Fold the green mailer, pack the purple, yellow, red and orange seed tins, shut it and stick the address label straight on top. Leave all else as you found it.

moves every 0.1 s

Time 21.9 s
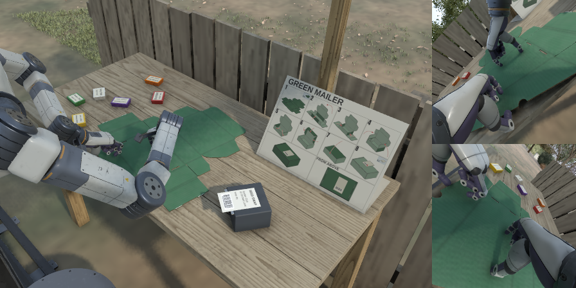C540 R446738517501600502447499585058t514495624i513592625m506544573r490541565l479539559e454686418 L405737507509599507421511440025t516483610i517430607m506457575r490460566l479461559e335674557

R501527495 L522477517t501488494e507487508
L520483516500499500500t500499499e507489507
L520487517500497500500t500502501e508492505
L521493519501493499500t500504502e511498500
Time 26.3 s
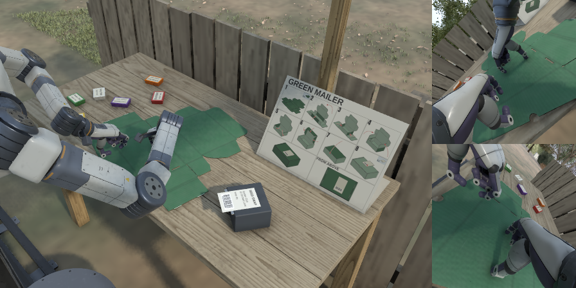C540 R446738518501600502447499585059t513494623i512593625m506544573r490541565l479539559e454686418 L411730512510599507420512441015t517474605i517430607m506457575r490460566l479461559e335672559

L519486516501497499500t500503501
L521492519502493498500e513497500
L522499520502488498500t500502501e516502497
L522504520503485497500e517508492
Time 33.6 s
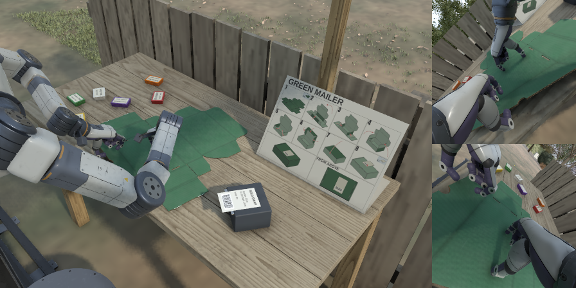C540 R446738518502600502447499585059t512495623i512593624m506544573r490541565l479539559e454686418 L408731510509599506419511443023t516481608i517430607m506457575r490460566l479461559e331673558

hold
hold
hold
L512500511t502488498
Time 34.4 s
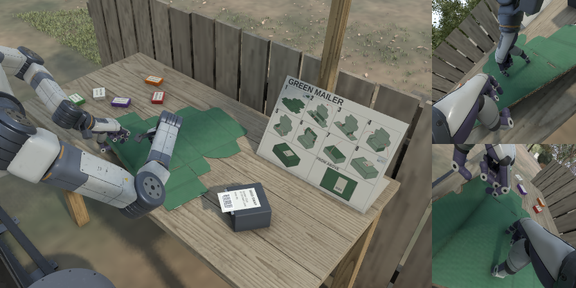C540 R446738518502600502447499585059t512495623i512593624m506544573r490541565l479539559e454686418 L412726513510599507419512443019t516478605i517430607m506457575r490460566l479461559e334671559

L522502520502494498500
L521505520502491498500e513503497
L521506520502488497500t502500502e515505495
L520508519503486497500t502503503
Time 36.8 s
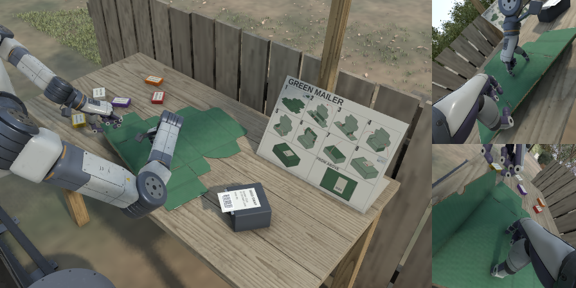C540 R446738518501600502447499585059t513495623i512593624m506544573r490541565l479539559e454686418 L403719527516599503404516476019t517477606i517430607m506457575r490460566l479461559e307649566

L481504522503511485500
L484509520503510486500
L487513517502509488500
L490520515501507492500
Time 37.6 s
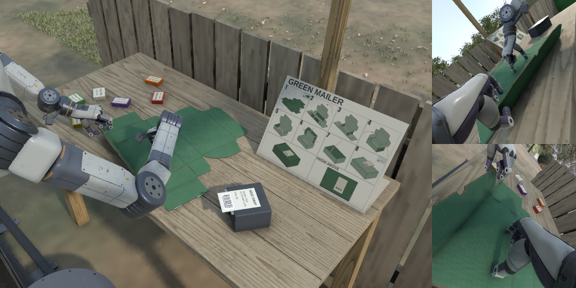C540 R446738518501600502447499585059t513494623i512593624m506544573r490541565l479539559e454686418 L396731539541591501409541499019t517477606i517430607m506457575r490460566l479461559e291649561

L531496517500513500500
L532493511500515500500
L532493502499517500500
L532494494500519500500
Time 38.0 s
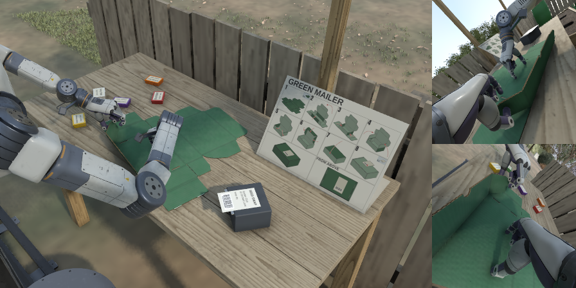C540 R446738518501600502447499585059t513494623i512593624m506544573r490541565l479539559e454686418 L408728542540591492411541518020t517478607i517430607m506457575r490460566l479461559e298654561

L529496486500519501500t499498500
L526498480500518501500e524517501
L521502475499518500500e522519498
L514505471499518500500e520516498
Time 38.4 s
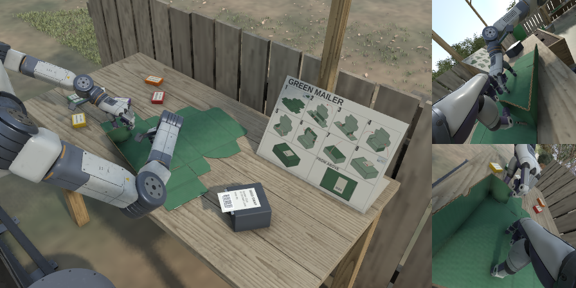C540 R446738518501600502447499585059t513494623i512593624m506544573r490541565l479539559e454686418 L418726533536591482419540542019t516477607i517430607m506457575r490460566l479461559e307662561

L507507470499516500500e516512498
L500509470500513501500e510510497
L495511474500508501500t501499499e502507497
L495507488499501500500
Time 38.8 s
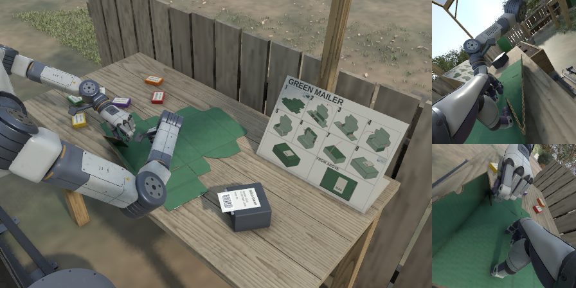C540 R446738518501600502447499585059t513494623i512593624m506544573r490541565l479539559e454686418 L417729520532592475428540557018t516476606i517430607m506457575r490460566l479461559e312666560

L499497514499493500500
L504487535500488500500
L504481541500488500500
L499476536499491501500t500501501
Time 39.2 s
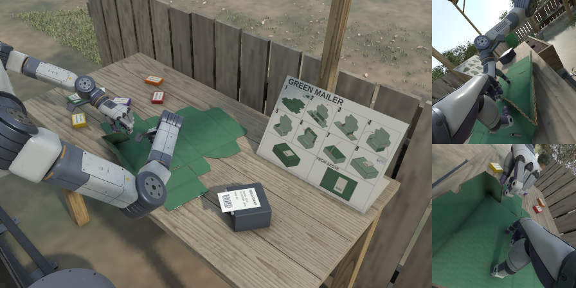C540 R446738518501600502447499585059t513494623i512593624m506544573r490541565l479539559e454686418 L417724529535591480422541547017t517476606i517430607m506457575r490460566l479461559e308661562

L493469531499495501500
L492472521
L496485511500500500500
hold
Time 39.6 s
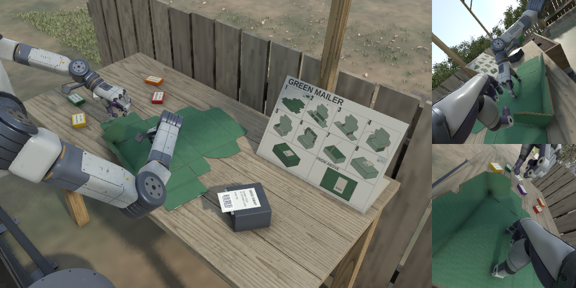C540 R446738518501600502447499585059t513494623i512593624m506544573r490541565l479539559e454686418 L413713538536591481419540543018t517476606i517430607m506457575r490460566l479461559e302653564

hold
hold
hold
hold
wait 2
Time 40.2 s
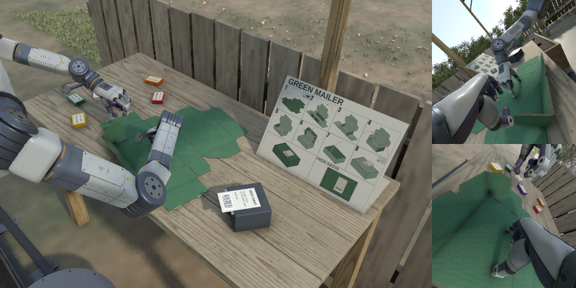C540 R446738518501600502447499585059t513494623i512593624m506544573r490541565l479539559e454686418 L414713538536591481420541543018t517476607i517430607m506457575r490460566l479461559e302653564

L497508523503503505500
L491513544506507510500
L488514554507509512500
L489514552507509512500
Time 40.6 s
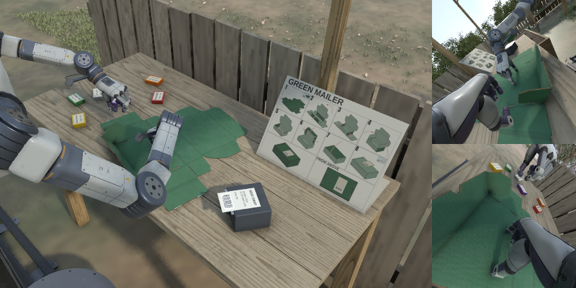C540 R446738518501600502447499585059t513494623i512593624m506544573r490541565l479539559e454686418 L409717552524596485420528553018t517476607i517430607m506457575r490460566l479461559e304652565

L489517551507508512500
L489521547506507510500
L490528538504505507500
L492535527502503504500
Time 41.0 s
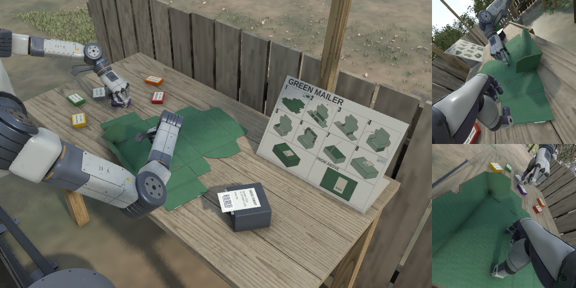C540 R446738518501600502447499585059t513494623i512593624m506544573r490541565l479539559e454686418 L404723569511599492423514562018t517476607i517430607m506457575r490460566l479461559e311654566

L493539518
L496538512
L500533506500500500500
L503525500
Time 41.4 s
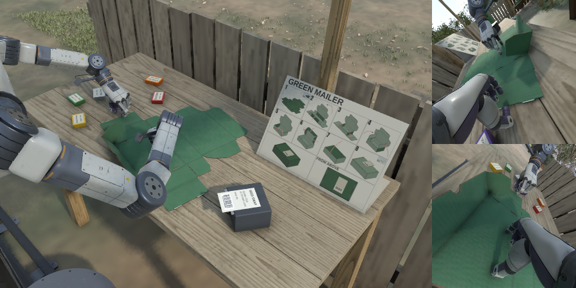C540 R446738518501600502447499585059t513494623i512593624m506544573r490541565l479539559e454686418 L401739575509599492424512563018t517476607i517430607m506457575r490460566l479461559e316661564

L505514498
L506506497
L506504496
L506504496
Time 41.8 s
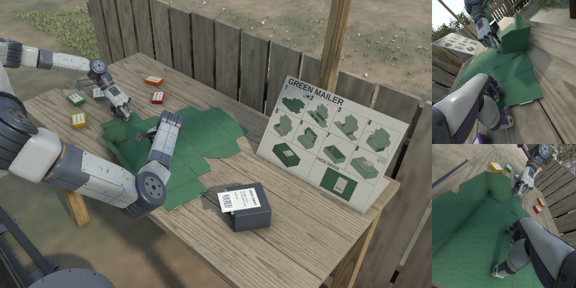C540 R446738518501600502447499585059t513494623i512593624m506544573r490541565l479539559e454686418 L402742574509599493424512564018t517477606i517430607m506457575r490460566l479461559e317662564

L506504496
L507504495
L507501495
L507498496
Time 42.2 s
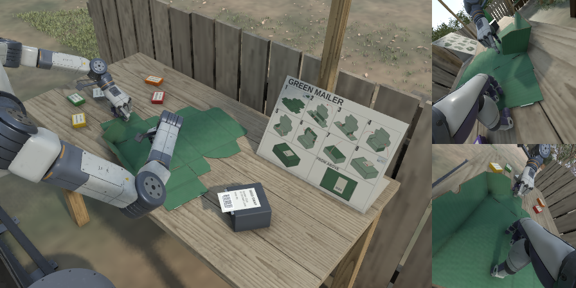C540 R446738518501600502447499585059t513494623i512593625m506544573r490541565l479539559e454686418 L402742573509599493424511563021t516479608i517430607m506457575r490460566l479461559e317662564

L507495496
L507492496t502496497
L508490495
L509489493t503495496
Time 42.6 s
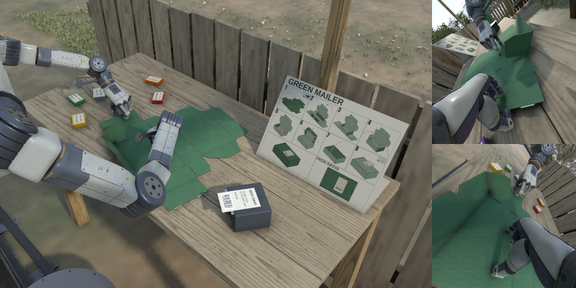C540 R446738518501600502447499585059t513494623i512592625m506544573r490541565l479539559e454686418 L403738572509599493424511564022t516480608i517430607m506457575r490460566l479461559e316660564

L510487491t503494496
L511486489t503493496
L513486486t503492496
L514487485
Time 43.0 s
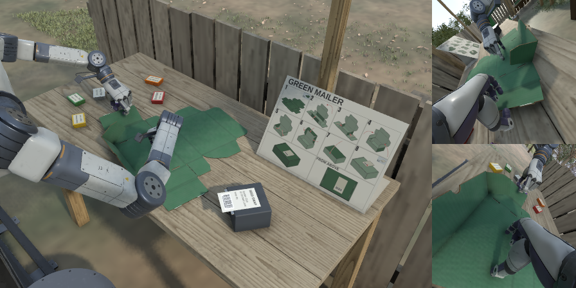C540 R446738518501600502447499585059t513494623i512592625m506544573r490541565l479539559e454686418 L404731570509599494424511564021t516479605i517430607m506457575r490460566l479461559e314657566

L512493488t503492497
hold
hold
Lt501496500
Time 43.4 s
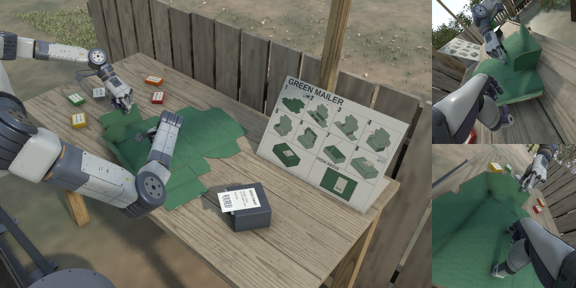C540 R446738518501600502447499585059t513494623i512593624m506544573r490541565l479539559e454686418 L407728567509599493424511564015t518474602i517430607m506457575r490460566l479461559e314656566

Lt501498501
Lt500499503
L508501495499500500500t500501504
L510495490498500499500t500502505
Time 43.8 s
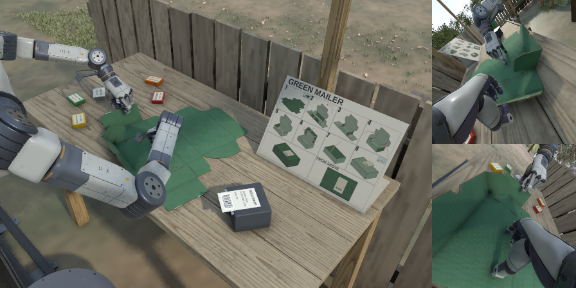C540 R446738518501600502447499585059t513494623i512593624m506544573r490541565l479539559e454686418 L407727567509599493424512563014t518472602i517430607m506457575r490460566l479461559e314656566

L502500502494500495500t500503505
L488511522491500490500t500503505
L483525529490500489500t500503504
L487534523492500490500t499502501
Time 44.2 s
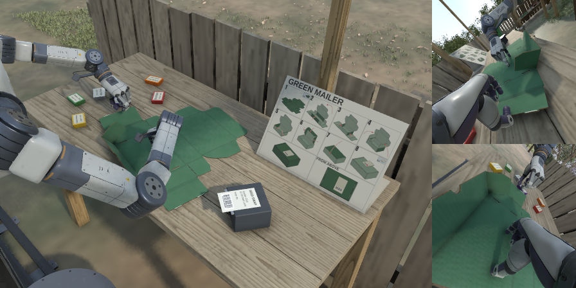C540 R446738518501600502447499585059t513495623i512593624m506544573r490541565l479539559e454686418 L404730571521596482426527562018t518476608i517430607m506457575r490460566l479461559e313660564

L499529506495500494500t499501498
L511518490
L516498484
L515479485
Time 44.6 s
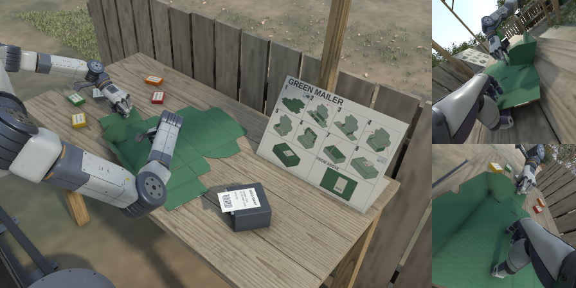C540 R446738518501600502447499585059t513494623i512593624m506544573r490541565l479539559e454686418 L405736569526594478428534560019t517477606i517430607m506457575r490460566l479461559e315665562

L514467487
L514465486
L516467483
L518470480
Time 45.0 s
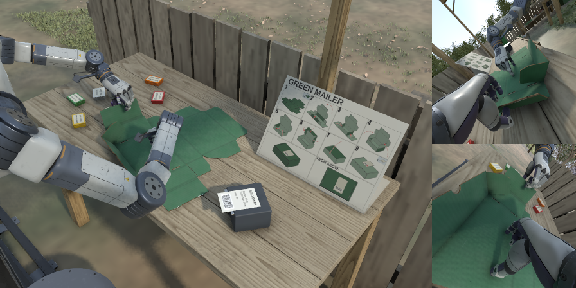C540 R446738518501600502447499585059t513494623i512593624m506544573r490541565l479539559e454686418 L410722561526594479428533560019t517477607i517430607m506457575r490460566l479461559e312658564

L521475477
L523479474
L525485472t501499499
L525490471
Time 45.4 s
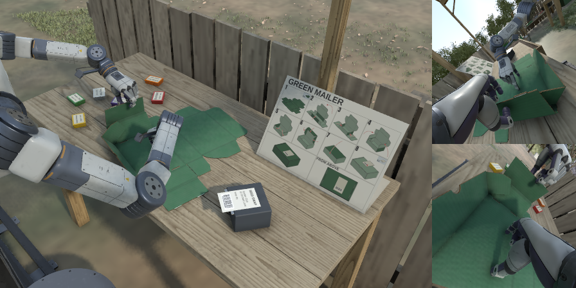C540 R446738518501600502447499585059t513494623i512593624m506544573r490541565l479539559e454686418 L419711550526594479428533560019t517477607i517430607m506457575r490460566l479461559e314656566

L524495473
L521498477t500499500
L507499497
L489497523
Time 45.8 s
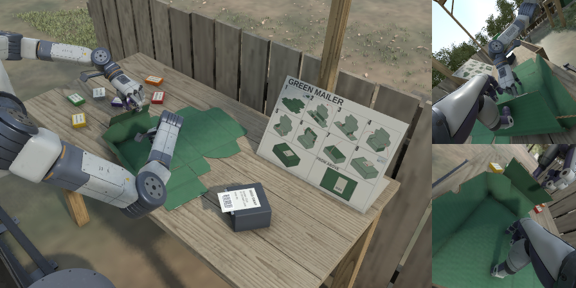C540 R446738518501600502447499585059t513494623i512593624m506544573r490541565l479539559e454686418 L425709541526594479428533561018t517477606i517430607m506457575r490460566l479461559e318656566

L477497538
L475498541
L480500543500500501500
L488504543502500503500
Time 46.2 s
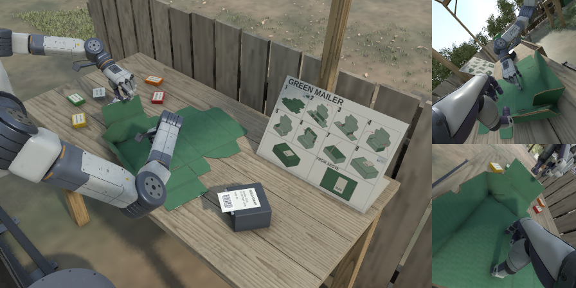C540 R446738518501600502447499585059t513494623i512593624m506544573r490541565l479539559e454686418 L415707557526594479428533560018t517476606i517430607m506457575r490460566l479461559e311653566

L498509545504500505500
L506513544505500507500t500501500
L508511531503500506500
L505506514
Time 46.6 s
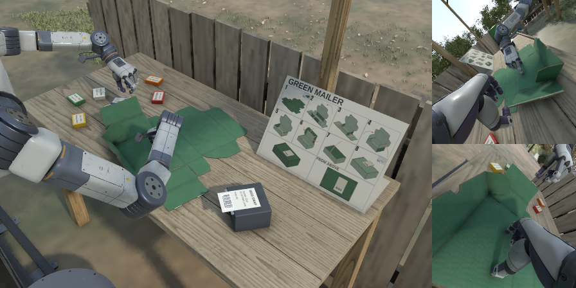C540 R446738518501600502447499585059t513494623i512593624m506544573r490541565l479539559e454686418 L414710573519597484426525562018t517477606i517430607m506457575r490460566l479461559e318653568

hold
hold
L518515512501500501500
L533528521501500502500
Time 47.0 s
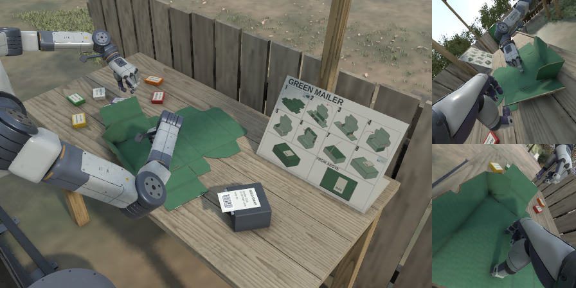C540 R446738518501600502447499585059t513494623i512593624m506544573r490541565l479539559e454686418 L415711574518597485425524562019t517477606i517430607m506457575r490460566l479461559e321654568

L540535522501500503500
L537536518502500503500
L529536507504500503500
L521537498504500504500
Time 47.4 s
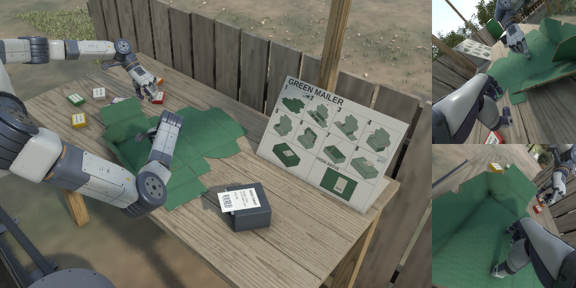C540 R446738518501600502447499585059t513494623i512593624m506544573r490541565l479539559e454686418 L430726581514598488425519563019t517477606i517430607m506457575r490460566l479461559e343661564

L516538492504499505500
L513536490503499504500
L510530492502500502500
L507523495
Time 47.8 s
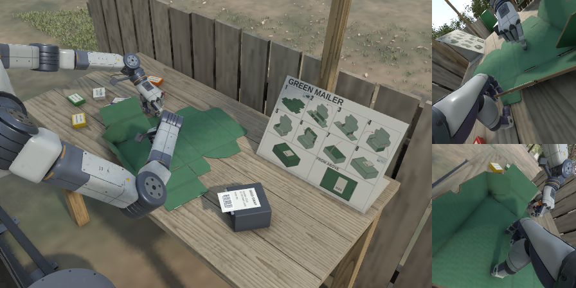C540 R446738518501600502447499585059t513494623i512593624m506544573r490541565l479539559e454686418 L435739576510599492424513563019t517477606i517430607m506457575r490460566l479461559e351665559

L506515497
L506507498
L506504497500500501500
L505504497t500500501
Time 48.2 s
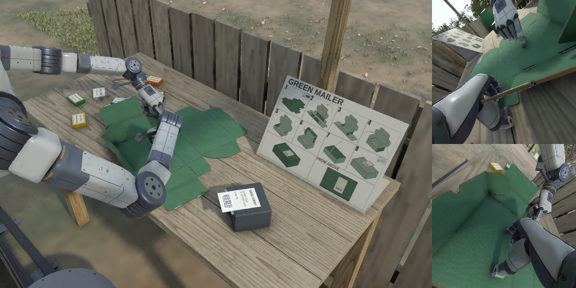C540 R446738518501600502447499585059t513494623i512593624m506544573r490541565l479539559e454686418 L436742574509599493424512563019t517477606i517430607m506457575r490460566l479461559e353667558

L505504497
L506504496
L506501496
L506498496t501498500
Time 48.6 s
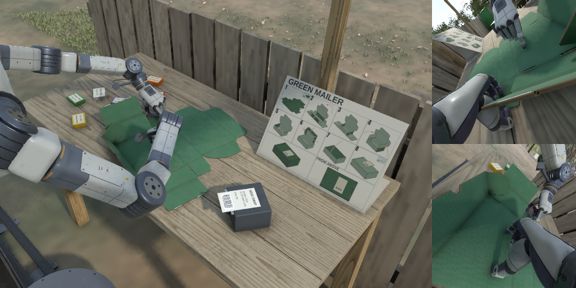C540 R446738518501600502447499585059t513494623i512593624m506544573r490541565l479539559e454686418 L437742574509599493423511563020t516479607i517430607m506457575r490460566l479461559e352666559

L506496497
L506493497t502496498
L507490496
L508489495t503494497
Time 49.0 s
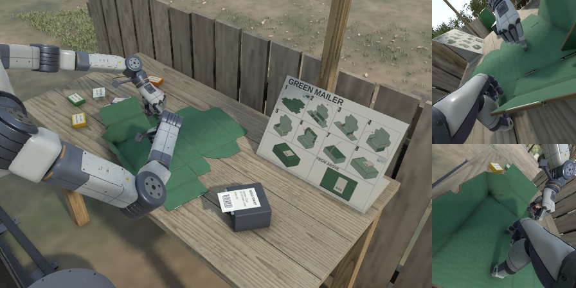C540 R446738518501600502447499585059t513494623i512593625m506544573r490541565l479539559e454686418 L437738573509599493423511563022t516480608i517430607m506457575r490460566l479461559e351665560

L509488493
L510487491t503493496
L512486488t503492497
L513487486t503492497
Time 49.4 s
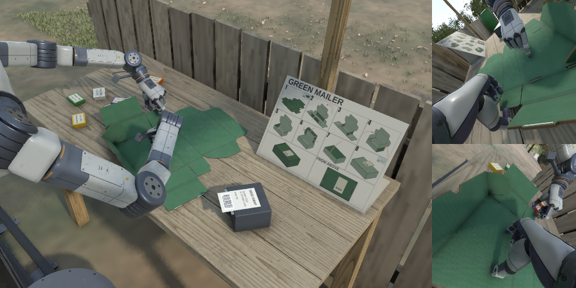C540 R446738518501600502447499585059t513494623i512593624m506544573r490541565l479539559e454686418 L439731571509599493423511563020t516479605i517430607m506457575r490460566l479461559e349662562

L516488483
L517490481t502493498
L519495478498500499500
L519499478497500498500t501497501
